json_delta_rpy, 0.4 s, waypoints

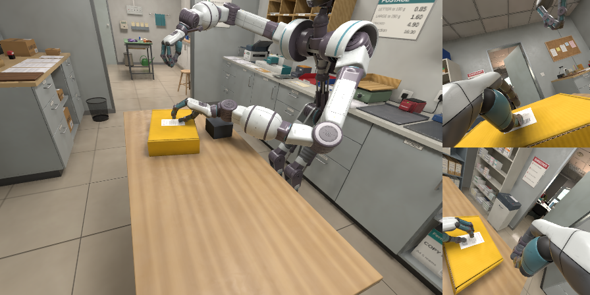R 837 -232 317, 9 4 -100, 92 37 9, 0, tips 18 54 149, 29 62 154, 5 62 153. L 860 -5 106, 66 -37 -65, -68 6 -73, 19, tips 21 -39 153, 30 -79 154, 5 -79 154. Base. Camera 1072 952 525, -37 -77 -52, -92 39 7

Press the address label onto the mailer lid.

{"right": {"position": {"x": 0.4, "y": 0.0, "z": -0.4}, "thumb": {"thumb_x": 2.8, "thumb_y": 6.7, "thumb_z": -2.6}, "index": {"index_x": 2.7, "index_y": -5.3, "index_z": -2.6}, "middle": {"middle_x": 0.0, "middle_y": -1.3, "middle_z": -0.3}}, "left": {"position": {"x": 0.5, "y": 0.2, "z": -3.3}, "rotation": {"roll": 0.0, "pitch": 0.1, "yaw": 0.0}, "grip": 0.19, "thumb": {"thumb_x": -0.4, "thumb_y": 3.3, "thumb_z": 0.6}, "index": {"index_x": 0.0, "index_y": -0.2, "index_z": 0.1}, "middle": {"middle_x": 0.0, "middle_y": -0.2, "middle_z": 0.1}}}
